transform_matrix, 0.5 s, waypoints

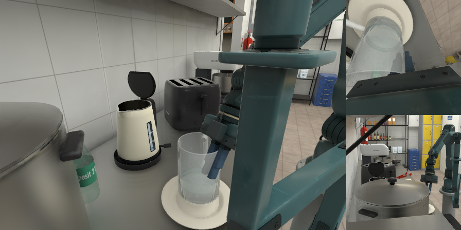R 173 361 136, 5 44 -90, -99 12 1, 10. Camera -41 648 412, 71 -60 -37, -65 -76 -2
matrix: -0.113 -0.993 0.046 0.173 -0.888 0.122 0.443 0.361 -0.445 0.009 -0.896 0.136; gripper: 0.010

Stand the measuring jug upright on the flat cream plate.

matrix: -0.107 -0.993 0.054 0.173 -0.891 0.120 0.438 0.362 -0.442 -0.002 -0.897 0.128; gripper: 0.000
